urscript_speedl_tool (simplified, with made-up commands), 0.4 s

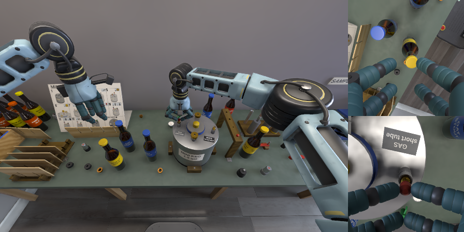R 23 425 403, -1 100 0, -100 -1 2, 10, tips 18 -14 109, 19 13 109, -19 5 107, -19 -11 107. L -260 296 300, 0 100 0, 42 0 -91, 22, tips 19 20 131, 19 -19 131, -19 -19 131, -19 19 131. Base. Head 0 45. Camera 1368, 0 71 70, 100 0 0

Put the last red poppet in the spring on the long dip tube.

right: speedl(in_tool([0.000, 0.000, 0.000, 0.00, 0.00, 0.00]), a=5)
right: rq_move(220)
right: set_thumb([0.000, -0.002, 0.002])
right: set_index([0.000, 0.005, 0.000])
right: set_middle([0.000, 0.021, 0.004])
right: set_ring([0.000, -0.007, 0.001])
left: speedl(in_tool([0.000, 0.000, 0.000, 0.00, 0.00, 0.00]), a=5)
left: rq_move(204)
left: set_thumb([0.000, 0.000, 0.000])
left: set_index([0.000, 0.000, 0.000])
left: set_middle([0.000, 0.000, 0.000])
left: set_ring([0.000, 0.000, 0.000])
set_base([0.000, 0.000, 0.000])
set_head([0.00, 0.00])
